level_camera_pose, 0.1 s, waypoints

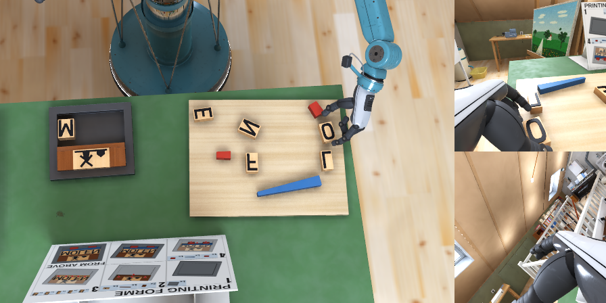R -329 962 545, 43 -1 -90, -90 -1 -43, 96, tips 15 -12 123, 21 106 124, 4 106 125. L 353 1437 503, -60 78 -16, -26 0 97, 44, tips 15 -6 124, 15 -87 125, 6 -44 74. Base. Camera 1492, 6 96 29, 100 -6 0
R418741386543499410410499457096t500500500i500500500m500500500 L588859376440578484474500597044t500500500i500500500m500500500 B500500500

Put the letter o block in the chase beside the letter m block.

R418740386 L588860376440579484474500596039t500496500i500504500 B500499500
